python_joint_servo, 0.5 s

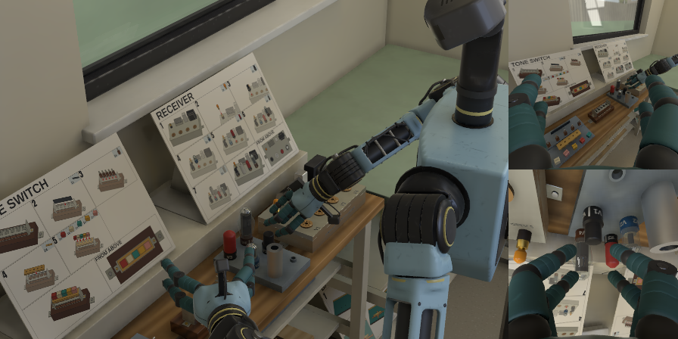R joints 37 59 -75 114 9 -47 -21, 505 -198 112, 70 14 -71, -19 98 0, 36, tips 18 -26 131, 19 26 131, -19 26 131, -19 -26 131. L joints -13 26 59 117 -61 91 -143, 361 375 420, 63 -77 -7, -78 -63 -2, 112, tips 19 66 131, 19 -66 131, -19 -66 131, -19 66 131. Torso joints 809. Base. Camera -176 1293 1241, 38 -77 -52, -90 -43 -2
right.servo_j([0.653, 1.029, -1.304, 1.991, 0.163, -0.829, -0.370])
right.gripper.move(0.036)
right.move_thumb(0.018, -0.026, 0.131)
right.move_index(0.019, 0.026, 0.131)
right.move_middle(-0.019, 0.026, 0.131)
right.move_ring(-0.019, -0.026, 0.131)
left.servo_j([-0.233, 0.461, 1.027, 2.048, -1.073, 1.594, -2.495])
left.gripper.move(0.112)
left.move_thumb(0.019, 0.066, 0.131)
left.move_index(0.019, -0.066, 0.131)
left.move_middle(-0.019, -0.066, 0.131)
left.move_ring(-0.019, 0.066, 0.131)
torso.move(0.809)
base.move(0.000, 0.000, 0.000)

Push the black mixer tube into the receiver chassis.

right.servo_j([0.663, 0.911, -1.313, 1.801, 0.158, -0.756, -0.397])
right.gripper.move(0.029)
right.move_thumb(0.018, -0.020, 0.131)
right.move_index(0.019, 0.020, 0.131)
right.move_middle(-0.019, 0.020, 0.131)
right.move_ring(-0.019, -0.020, 0.131)
left.servo_j([-0.234, 0.460, 1.028, 2.048, -1.072, 1.594, -2.495])
